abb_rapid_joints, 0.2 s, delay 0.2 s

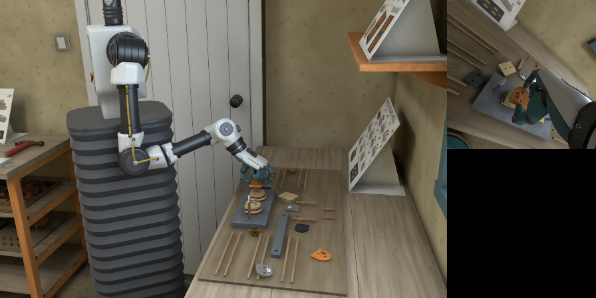R joints -10 6 115 -15 -75 35, 375 -309 880, 0 0 -100, 84 -54 0, 26, tips 16 19 107, 17 75 107, 6 45 63, -10 43 56, -22 42 51. Torso joints 440. Base. Camera -143 -1591 1486, 28 90 -32, 95 -31 -4
MoveAbsJ [-9.9,6.2,115.4,-14.8,-75.0,35.4], vmax, fine, tool0;
g_MoveTo 26.2;
Set_thumb [16.3,18.7,106.5];
Set_index [16.6,75.4,107.4];
Set_middle [6.2,44.5,62.8];
Set_ring [-9.9,42.9,55.9];
Set_little [-21.8,41.8,50.5];
Set_torso [439.8];
Set_base [0.0,0.0,0.0];

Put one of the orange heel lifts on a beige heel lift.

MoveAbsJ [-10.4,5.9,113.4,-15.3,-72.4,36.1], vmax, fine, tool0;
g_MoveTo 11.0;
Set_thumb [16.4,23.2,105.4];
Set_index [17.3,70.6,106.2];
Set_ring [-10.0,43.1,55.8];
Set_little [-21.5,41.8,50.5];
Set_base [0.0,-0.2,0.0];
